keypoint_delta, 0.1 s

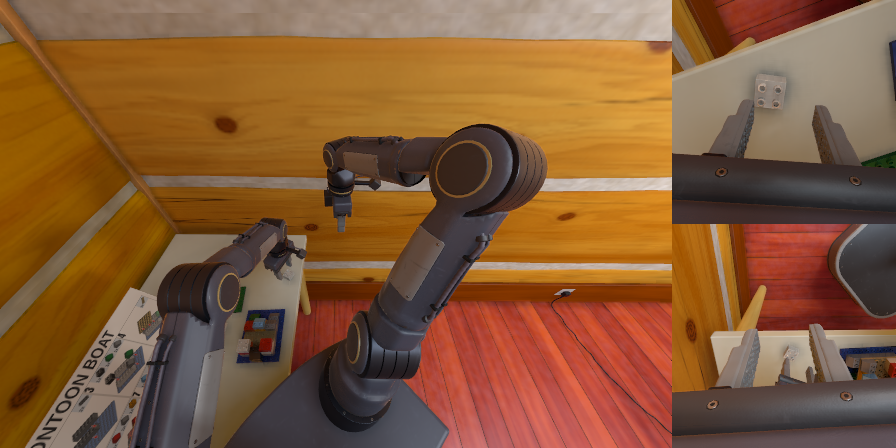R 13 490 463, 0 100 0, 7 0 -100, 43. L -189 715 433, -2 100 0, -42 -1 -91, 51. Base. Camera 1524, 0 73 68, 100 0 0

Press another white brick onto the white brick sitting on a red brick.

R500500500500500500500500500 L502516512501501504507499501 B500500500
